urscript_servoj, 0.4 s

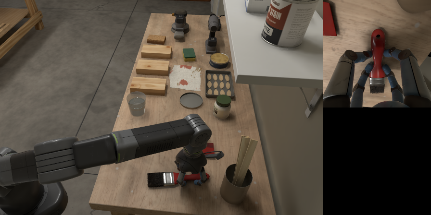R joints 63 51 53 69 140 -77 -24, 515 -331 16, 0 0 -100, -98 -19 0, 41, tips 0 -26 147, 31 1 147, 1 31 147, -25 -1 147. Camera 150 -642 821, 44 56 -70, 78 -62 -1
servoj([1.0964, 0.8950, 0.9181, 1.2090, 2.4487, -1.3506, -0.4177])
rq_move(185)
set_thumb([0.000, -0.026, 0.147])
set_index([0.031, 0.001, 0.147])
set_middle([0.001, 0.031, 0.147])
set_ring([-0.025, -0.001, 0.147])

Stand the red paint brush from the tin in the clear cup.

rq_move(214)
set_thumb([0.000, -0.027, 0.147])
set_index([0.032, 0.000, 0.146])
set_middle([0.000, 0.022, 0.147])
set_ring([-0.016, 0.000, 0.147])
